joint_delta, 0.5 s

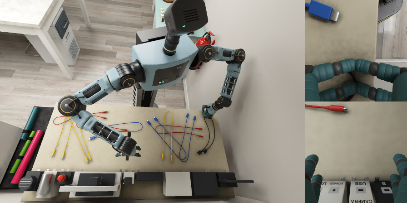R joints 7 78 -25 123 70 -82 -27, 362 -340 101, 0 0 -100, 43 90 0, 112, tips 19 -66 131, 19 66 131, -19 66 131, -19 -66 131. L joints 42 79 -81 113 78 -57 7, 322 316 0, -8 -18 -98, -90 43 0, 0, tips 19 4 110, 19 -6 110, -19 -5 109, -19 5 109. Torso joints 797. Base. Camera 473 -360 984, -36 30 -88, 43 89 13

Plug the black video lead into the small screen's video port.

Rt500500500i500500500m500500500r500500500 L500500500500500500500531t500520500i500483499m500482500r500518500 B500500500
